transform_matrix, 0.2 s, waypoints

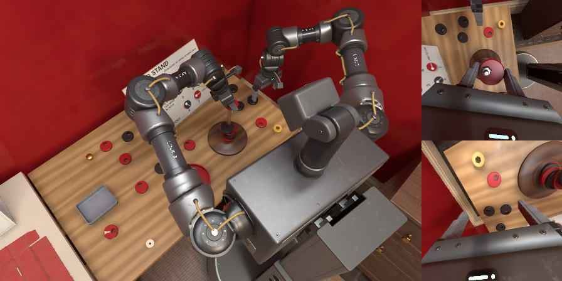R 505 -329 187, 0 0 -100, 0 100 0, 110. L 482 -121 289, -10 -40 -91, -97 25 0, 55. Base. Camera -70 351 1210, 42 -29 -86, -57 -82 -1
right matrix: -1.000 0.001 0.000 0.505 0.001 1.000 0.000 -0.329 0.000 0.000 -1.000 0.187; gripper: 0.110
left matrix: -0.228 -0.969 -0.098 0.482 -0.884 0.248 -0.396 -0.121 0.408 -0.004 -0.913 0.289; gripper: 0.055
base: 0.000 0.000 0.000

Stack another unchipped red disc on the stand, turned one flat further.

left matrix: -0.220 -0.971 -0.093 0.482 -0.886 0.239 -0.397 -0.121 0.408 -0.005 -0.913 0.268; gripper: 0.053
base: 0.000 0.000 0.001
